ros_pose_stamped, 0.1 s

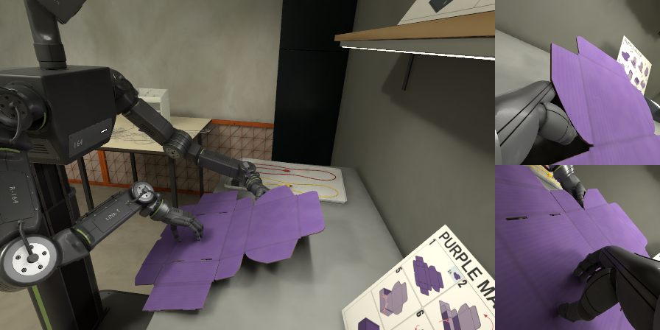R 405 -37 835, 20 1 -98, 93 32 19, 45, tips 13 10 105, 17 68 105, 3 68 104, -10 69 102, -23 71 92. L 622 100 874, -9 -95 -29, -100 8 4, 0, tips 10 -38 101, 19 -41 105, 4 -43 106, -10 -42 102, -23 -44 92. Base. Camera 655 -718 1392, -10 91 -40, 99 12 3
right_pose: {position: {x: 0.4046, y: -0.0367, z: 0.8346}, orientation: {x: 0.580, y: 0.808, z: 0.061, w: 0.079}}
right_gripper: {position: 0.0454}
right_thumb: {thumb_x: 0.0133, thumb_y: 0.0100, thumb_z: 0.1048}
right_index: {index_x: 0.0170, index_y: 0.0679, index_z: 0.1048}
right_middle: {middle_x: 0.0032, middle_y: 0.0682, middle_z: 0.1044}
right_ring: {ring_x: -0.0104, ring_y: 0.0693, ring_z: 0.1024}
right_little: {little_x: -0.0230, little_y: 0.0708, little_z: 0.0917}
left_pose: {position: {x: 0.6223, y: 0.1004, z: 0.8741}, orientation: {x: 0.555, y: -0.582, z: 0.390, w: 0.449}}
left_gripper: {position: 0.0000}
left_thumb: {thumb_x: 0.0097, thumb_y: -0.0379, thumb_z: 0.1013}
left_index: {index_x: 0.0188, index_y: -0.0408, index_z: 0.1051}
left_middle: {middle_x: 0.0035, middle_y: -0.0433, middle_z: 0.1060}
left_ring: {ring_x: -0.0104, ring_y: -0.0422, ring_z: 0.1023}
left_little: {little_x: -0.0230, little_y: -0.0440, little_z: 0.0920}
base: {forward: 0.0000, left: 0.0000, turn_left: 0.000}

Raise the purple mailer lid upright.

right_pose: {position: {x: 0.4068, y: -0.0377, z: 0.8269}, orientation: {x: 0.583, y: 0.812, z: -0.003, w: -0.006}}
right_gripper: {position: 0.0456}
right_thumb: {thumb_x: 0.0144, thumb_y: 0.0104, thumb_z: 0.1050}
right_index: {index_x: 0.0175, index_y: 0.0689, index_z: 0.1057}
right_middle: {middle_x: 0.0041, middle_y: 0.0688, middle_z: 0.1051}
right_ring: {ring_x: -0.0105, ring_y: 0.0694, ring_z: 0.1017}
right_little: {little_x: -0.0226, little_y: 0.0705, little_z: 0.0914}
left_pose: {position: {x: 0.6235, y: 0.0987, z: 0.8742}, orientation: {x: 0.555, y: -0.582, z: 0.390, w: 0.449}}
left_thumb: {thumb_x: 0.0107, thumb_y: -0.0369, thumb_z: 0.1016}
left_index: {index_x: 0.0187, index_y: -0.0405, index_z: 0.1051}
left_middle: {middle_x: 0.0038, middle_y: -0.0409, middle_z: 0.1051}
left_ring: {ring_x: -0.0104, ring_y: -0.0426, ring_z: 0.1024}
left_little: {little_x: -0.0230, little_y: -0.0435, little_z: 0.0919}
base: {forward: 0.0000, left: -0.0001, turn_left: 0.000}
